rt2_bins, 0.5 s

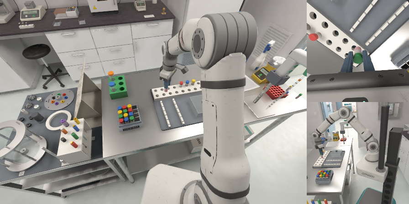R 581 220 139, 0 -1 -100, -95 30 0, 21. Base. Head 13 51. Camera -2 167 700, 61 14 -78, 23 -97 0

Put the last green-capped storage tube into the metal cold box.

0 65 199 132 129 128 130 218 128 128 128 128 128
